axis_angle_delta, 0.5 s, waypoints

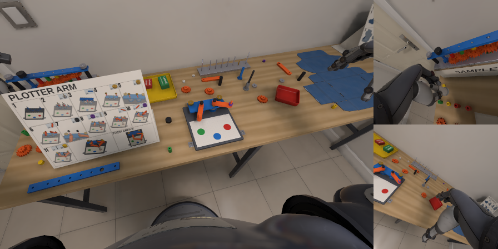R 379 -478 1128, 0 0 -100, 100 0 0, 96, tips 15 -12 123, 21 106 124, 4 106 125, -13 107 122, -28 104 102. L 607 578 974, 2 2 -100, -79 -61 -2, 12, tips 15 -31 124, 24 -57 125, 6 -59 125, -10 -42 56, -22 -42 51. Base. Camera 120 -9 1394, 55 -8 -83, -14 -99 0

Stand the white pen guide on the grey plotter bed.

right position: 0.0 0.0 0.0; thumb: 0.0 0.0 0.0
left position: 3.7 -10.9 7.8; rotation: 0.15 -0.15 -0.98 16.4; gripper: 0.0; thumb: 0.1 -1.3 -0.4; index: -0.1 0.5 -0.2; middle: 0.0 0.7 -0.3; ring: 0.1 -0.1 0.0; little: 0.0 0.0 0.0
base: 0.0 0.0 0.0
